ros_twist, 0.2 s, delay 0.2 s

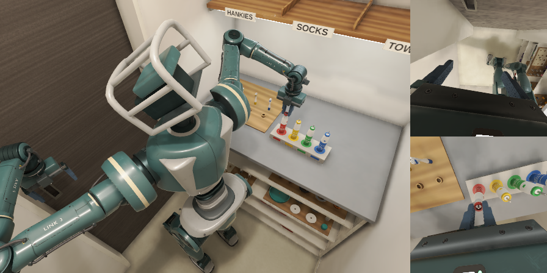R -40 -526 173, 1 0 -100, -99 -11 -1, 19. L 311 402 251, 0 0 -100, 0 -100 0, 110. Base. Camera -375 241 943, 51 -40 -76, -69 -72 -9

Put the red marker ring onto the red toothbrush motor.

right_twist: {linear: {x: 0.003, y: -0.003, z: -0.025}, angular: {x: 0.00, y: 0.00, z: 0.00}}
right_gripper: {position: 0.013}
left_twist: {linear: {x: 0.000, y: 0.000, z: 0.000}, angular: {x: 0.00, y: 0.00, z: 0.00}}
left_gripper: {position: 0.110}
cmd_vel: {linear: {x: 0.000, y: 0.000}, angular: {z: 0.00}}
